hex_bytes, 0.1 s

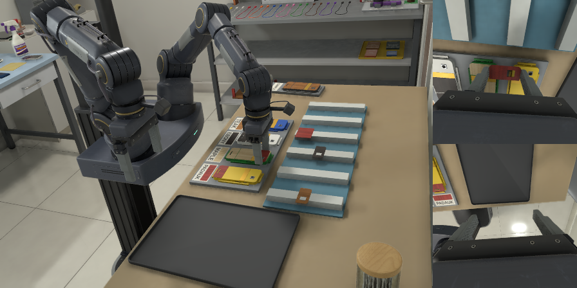R -232 485 804, 0 100 0, -38 0 -92, 110. L 42 650 1040, 0 100 0, -38 0 -93, 61. Base. Camera 712, -7 50 86, 99 14 0

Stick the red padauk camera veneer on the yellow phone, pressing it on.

8008008008008008000007D08B98368008008007CB800800800
